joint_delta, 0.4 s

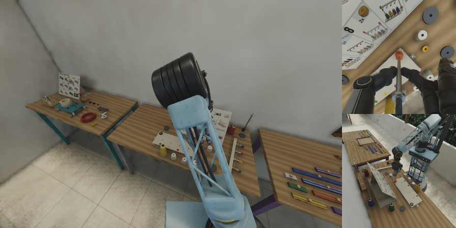R joints -45 35 -55 117 40 48 123, 623 17 138, 0 0 -100, -91 -40 0, 3, tips 0 -14 175, 30 102 174, 0 12 177, -30 100 175. Torso joints 487. Base. Camera 25 207 826, 77 3 -64, 3 -100 0

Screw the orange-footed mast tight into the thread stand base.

R448555414500579547822497t500524487i500506495m500462477r500500500 T501
